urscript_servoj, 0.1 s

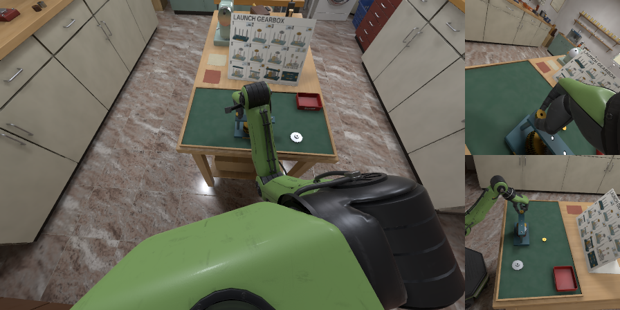R joints 19 2 118 -98 1, 536 -172 133, 3 -3 -100, 100 -2 4, 8, tips 15 31 124, 15 64 125, 7 44 66, -10 42 58. Torso joints 685. Base. Camera 111 -18 639, 43 -13 -89, -29 -96 0
servoj([0.3346, 0.0387, 2.0576, -1.7112, 0.0155])
rq_move(235)
set_thumb([0.015, 0.031, 0.124])
set_index([0.015, 0.064, 0.125])
set_middle([0.007, 0.044, 0.066])
set_ring([-0.010, 0.042, 0.058])
set_torso([0.685])
set_base([0.000, 0.000, 0.0000])

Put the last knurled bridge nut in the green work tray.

servoj([0.3444, 0.0261, 2.0553, -1.7201, -0.1275])
rq_move(255)
set_thumb([0.017, 0.046, 0.119])
set_index([0.017, 0.050, 0.121])
set_middle([0.007, 0.044, 0.064])
set_ring([-0.010, 0.042, 0.056])
set_base([0.000, 0.000, 0.0001])
